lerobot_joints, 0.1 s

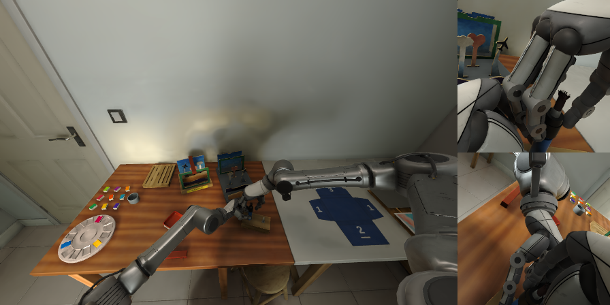R joints 56 69 -79 121 83 -36 -20, 523 -200 119, -1 -2 -100, 19 98 -2, 27, tips 15 29 134, 25 72 136, 7 72 135, -11 44 71. L joints 28 13 -45 83 -134 35 -136, 522 -191 73, -20 -76 -62, -97 26 0, 3, tips 16 -37 133, 18 -65 135, 7 -48 67, -11 -47 60. Torso joints 792. Base. Camera 141 -19 726, 79 -16 -59, -19 -98 0
{"right_j1.pos": 56.2, "right_j2.pos": 68.8, "right_j3.pos": -79.0, "right_j4.pos": 120.8, "right_j5.pos": 83.4, "right_j6.pos": -36.5, "right_j7.pos": -20.2, "right_grip.pos": 26, "right_thumb_x.pos": 15.0, "right_thumb_y.pos": 29.2, "right_thumb_z.pos": 134.0, "right_index_x.pos": 25.4, "right_index_y.pos": 72.1, "right_index_z.pos": 135.6, "right_middle_x.pos": 6.9, "right_middle_y.pos": 72.4, "right_middle_z.pos": 135.3, "right_ring_x.pos": -11.0, "right_ring_y.pos": 43.5, "right_ring_z.pos": 70.6, "left_j1.pos": 28.2, "left_j2.pos": 12.6, "left_j3.pos": -44.9, "left_j4.pos": 83.3, "left_j5.pos": -133.7, "left_j6.pos": 34.8, "left_j7.pos": -135.8, "left_grip.pos": 3, "left_thumb_x.pos": 16.5, "left_thumb_y.pos": -37.4, "left_thumb_z.pos": 133.3, "left_index_x.pos": 17.6, "left_index_y.pos": -64.8, "left_index_z.pos": 134.9, "left_middle_x.pos": 7.3, "left_middle_y.pos": -48.4, "left_middle_z.pos": 67.3, "left_ring_x.pos": -10.7, "left_ring_y.pos": -46.8, "left_ring_z.pos": 60.3, "t1.pos": 791.6, "forward.pos": 0.0, "left.pos": 0.0, "turn_left.pos": 0.0}

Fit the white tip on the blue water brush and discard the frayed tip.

{"right_j1.pos": 40.8, "right_j2.pos": 67.8, "right_j3.pos": -67.9, "right_j4.pos": 126.8, "right_j5.pos": 49.8, "right_j6.pos": -41.2, "right_j7.pos": 19.6, "right_grip.pos": 26, "right_thumb_x.pos": 14.7, "right_thumb_y.pos": 29.3, "right_thumb_z.pos": 134.0, "right_index_x.pos": 25.3, "right_index_y.pos": 71.8, "right_index_z.pos": 135.5, "right_middle_x.pos": 6.8, "right_middle_y.pos": 72.7, "right_middle_z.pos": 135.6, "right_ring_x.pos": -11.0, "right_ring_y.pos": 43.5, "right_ring_z.pos": 71.6, "left_j1.pos": 28.2, "left_j2.pos": 12.5, "left_j3.pos": -44.8, "left_j4.pos": 83.4, "left_j5.pos": -133.8, "left_j6.pos": 34.9, "left_j7.pos": -135.7, "left_grip.pos": 0, "left_thumb_x.pos": 17.5, "left_thumb_y.pos": -75.4, "left_thumb_z.pos": 114.3, "left_index_x.pos": 25.8, "left_index_y.pos": -23.0, "left_index_z.pos": 110.0, "left_middle_x.pos": 7.2, "left_middle_y.pos": -48.4, "left_middle_z.pos": 67.3, "left_ring_x.pos": -10.7, "left_ring_y.pos": -46.9, "left_ring_z.pos": 60.3, "t1.pos": 791.0, "forward.pos": 0.1, "left.pos": 0.1, "turn_left.pos": 0.0}
